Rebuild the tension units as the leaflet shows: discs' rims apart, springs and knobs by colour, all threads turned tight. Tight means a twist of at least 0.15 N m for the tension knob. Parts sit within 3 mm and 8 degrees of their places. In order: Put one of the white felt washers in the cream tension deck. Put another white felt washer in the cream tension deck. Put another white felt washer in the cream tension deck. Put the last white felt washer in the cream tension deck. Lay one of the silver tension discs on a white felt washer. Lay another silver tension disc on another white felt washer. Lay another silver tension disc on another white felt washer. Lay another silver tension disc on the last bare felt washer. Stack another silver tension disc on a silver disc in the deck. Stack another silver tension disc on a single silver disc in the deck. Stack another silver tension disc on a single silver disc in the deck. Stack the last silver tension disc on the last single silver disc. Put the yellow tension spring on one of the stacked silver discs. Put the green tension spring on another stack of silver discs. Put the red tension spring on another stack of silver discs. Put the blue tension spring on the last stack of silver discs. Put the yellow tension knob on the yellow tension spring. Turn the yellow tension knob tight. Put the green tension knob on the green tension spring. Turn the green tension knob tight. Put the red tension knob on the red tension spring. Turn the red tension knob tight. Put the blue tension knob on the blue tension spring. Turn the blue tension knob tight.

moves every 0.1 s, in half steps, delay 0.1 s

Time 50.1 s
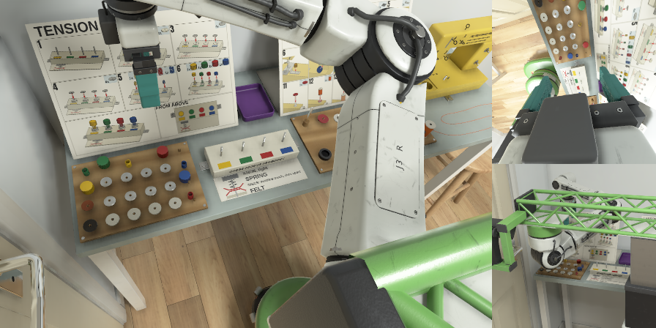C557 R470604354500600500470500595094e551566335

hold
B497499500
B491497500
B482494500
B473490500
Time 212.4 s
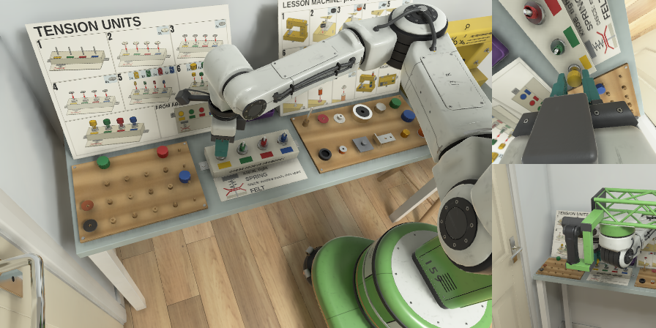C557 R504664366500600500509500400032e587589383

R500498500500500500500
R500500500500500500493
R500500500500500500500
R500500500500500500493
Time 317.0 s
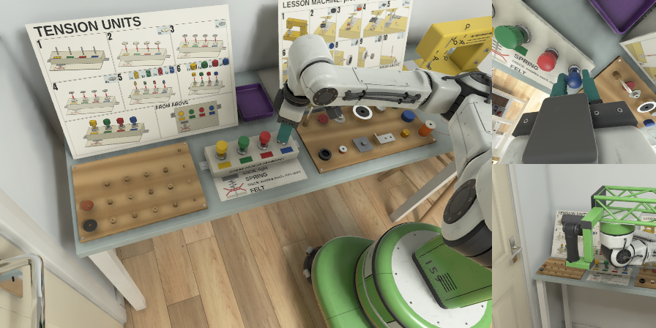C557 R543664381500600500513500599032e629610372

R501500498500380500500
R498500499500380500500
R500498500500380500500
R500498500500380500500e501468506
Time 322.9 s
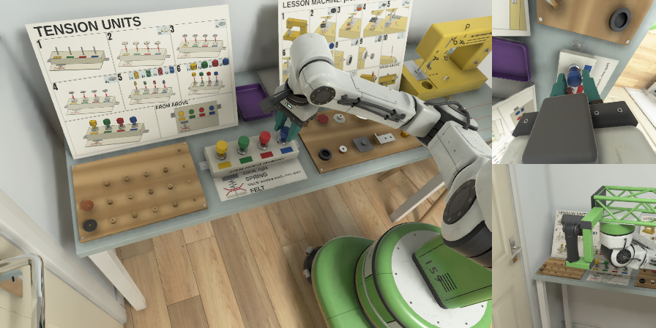C557 R543664381500600500570500429032e625629366

R500500500500392500500
R500500500500382500500e513460513
R500498500500380500500
R501498498500380500500
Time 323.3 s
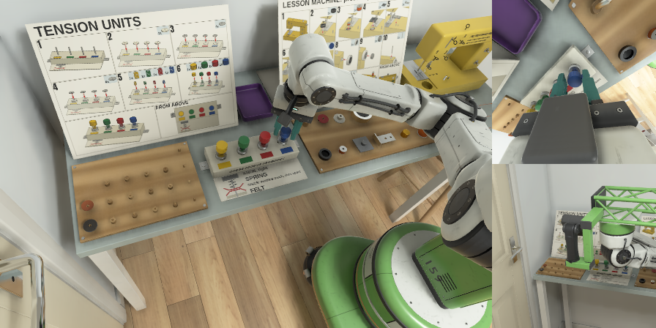C557 R543664381500600500600500498032e627621368

R501500498500380500500e510464511
R502500501500380500500
R500500500500380500500
R500498500499380502500e505466508
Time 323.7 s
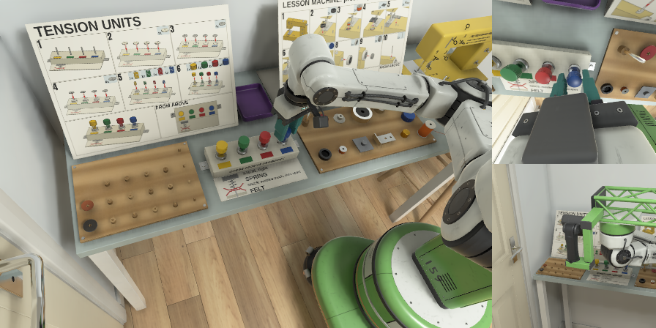C557 R544664381500600500564500577032e628614371

R500498500500380500500
R502500501500380500500
R500500500500380500500e503468507
R500498500500380500500
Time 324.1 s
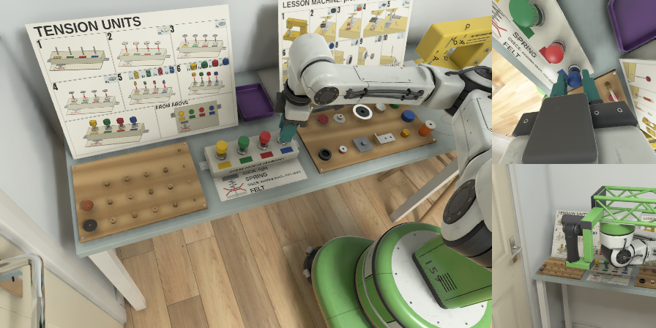C557 R544664381500600500479500598032e629607372

R500498500500380500500
R500500500500380500500
R500500500500380500500e501472506
R498500499499380502500
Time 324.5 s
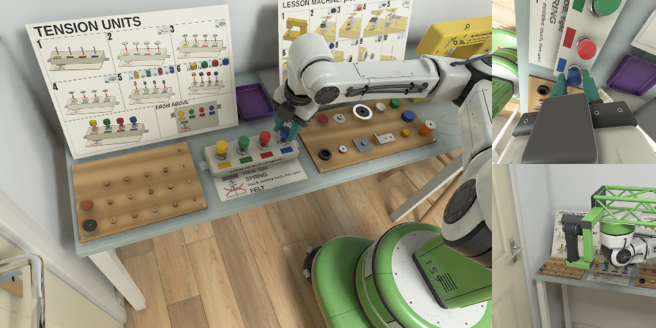C557 R544664381500600500411500545032e629601373

R500498500500380500500
R500500500500380500500e499472504
R500500500500380500500
R502498501499380502500
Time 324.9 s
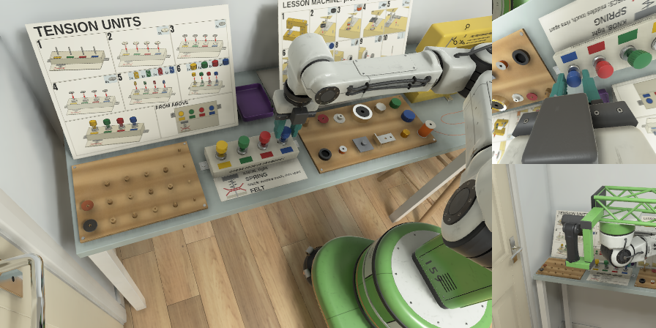C557 R543664381501600500409501459032e628595375

R501498498499380502500
R501500498502380501500e499476502
R500500500502408501493
R501500503500456500500
